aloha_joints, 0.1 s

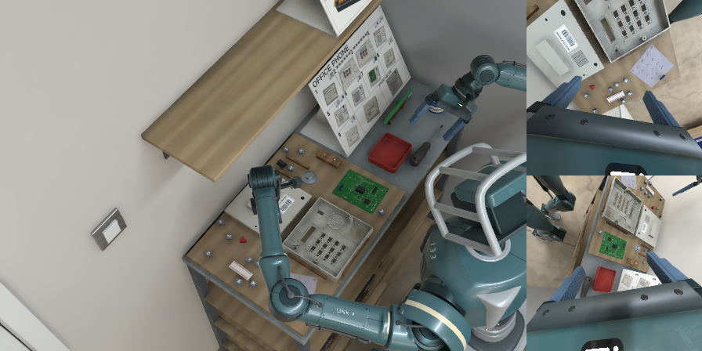R joints 49 113 -19 127 141 -72 80, 304 -290 304, 32 52 -79, 70 43 56, 110. L joints 102 28 -87 74 -79 101 -85, 530 144 205, -5 -4 -100, -72 69 1, 110. Torso joints 368. Base. Camera -26 770 1639, 38 -42 -82, -81 -59 -8
[1.776, 0.483, -1.511, 1.296, -1.376, 1.771, -1.491, 1.00, 0.848, 1.976, -0.336, 2.213, 2.469, -1.261, 1.398, 1.00, 0.368, 0.000, 0.000, 0.000]

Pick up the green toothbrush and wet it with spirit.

[1.776, 0.483, -1.511, 1.294, -1.376, 1.772, -1.492, 1.00, 1.008, 1.824, -0.529, 2.140, 2.400, -1.291, 1.563, 1.00, 0.367, 0.000, 0.000, 0.000]
